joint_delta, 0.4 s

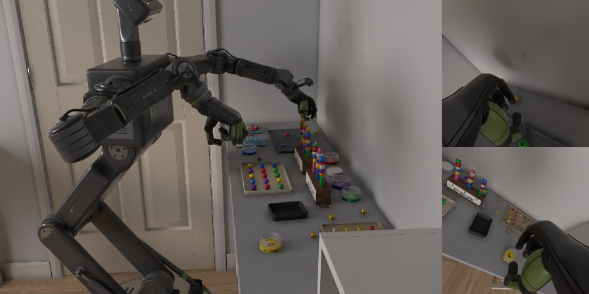R joints 82 80 -57 132 81 -81 43, 390 -285 239, 0 1 -100, 99 16 0, 13, tips 17 27 106, 18 67 107, 7 44 74, -10 40 66, -21 39 60. L joints 84 71 -95 87 50 -63 97, 545 523 73, 22 -10 -97, -44 -90 -1, 7, tips 18 -31 106, 18 -63 108, 6 -43 74, -10 -40 66, -21 -40 59. Torso joints 374. Base. Camera 673 -1431 660, -24 91 -34, 97 24 -4

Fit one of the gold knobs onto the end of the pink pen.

R502500502500502498500501t500499500i500500500m500500500r500501500l500500500 L492463472378513524552499t500500500i500500500m500500500r500500500l500500500 T499 B500500500
